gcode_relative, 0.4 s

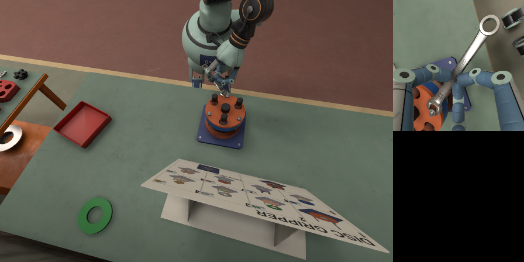R 333 -17 105, 15 -37 -92, -41 82 -40, 6, tips 0 -19 134, 6 3 132, -6 3 131. Base. Camera 817 -82 614, -48 -1 -88, 1 100 -2

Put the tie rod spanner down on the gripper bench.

G91 G1 X-7.1 Y-5.9 Z2.4 A0.0 B0.0 C0.0 S0.0
